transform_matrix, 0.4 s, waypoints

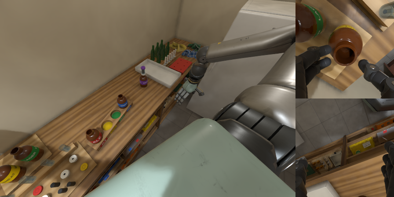R 361 -502 1098, 0 -1 -100, 0 100 -1, 126, tips 0 -75 145, 23 74 147, 0 74 147, -23 74 147. L 551 639 1034, 0 0 -100, -83 56 0, 46, tips 0 33 145, 23 -31 146, 0 -31 146, -23 -102 130. Base. Camera 119 -39 1655, 52 -32 -79, -52 -85 0
right matrix: -1.000 0.001 -0.002 0.361 0.001 1.000 -0.011 -0.502 0.002 -0.011 -1.000 1.098; gripper: 0.126; thumb: 0.000 -0.075 0.145; index: 0.023 0.074 0.147; middle: 0.000 0.074 0.147; ring: -0.023 0.074 0.147
left matrix: -0.561 -0.827 0.004 0.551 -0.827 0.561 -0.003 0.639 0.000 -0.005 -1.000 1.034; gripper: 0.046; thumb: 0.000 0.033 0.145; index: 0.023 -0.031 0.146; middle: 0.000 -0.031 0.146; ring: -0.023 -0.102 0.130
base: 0.000 0.000 0.000

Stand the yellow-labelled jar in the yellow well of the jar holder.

left matrix: -0.563 -0.827 0.004 0.551 -0.827 0.563 -0.003 0.638 0.001 -0.005 -1.000 1.018; gripper: 0.034; thumb: 0.000 0.025 0.145; index: 0.023 -0.023 0.146; middle: 0.000 -0.025 0.146
